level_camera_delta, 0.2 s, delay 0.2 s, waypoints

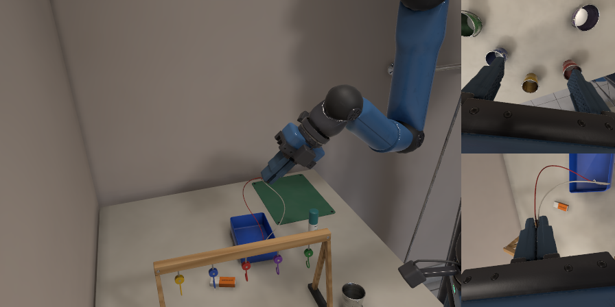R 66 450 764, -67 74 4, 73 65 20, 7. L 311 539 393, -3 100 -1, 34 2 94, 94. Base. Camera 717, -2 46 89, 100 5 0

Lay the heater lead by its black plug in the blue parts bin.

R473569503500498491493 L500500500 B500500500
